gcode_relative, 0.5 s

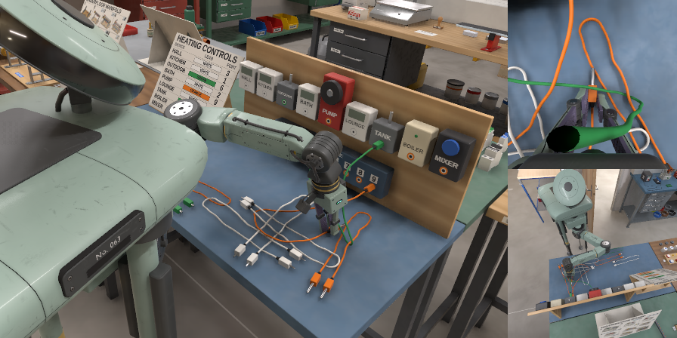R 609 -294 874, 25 -14 -96, -50 -87 0, 14. Base. Camera -258 -466 1558, 78 35 -52, 44 -90 5

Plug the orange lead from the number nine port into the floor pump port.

G91 G1 X-28.0 Y43.4 Z32.3 A-0.2 B-0.4 C1.8 S0.1
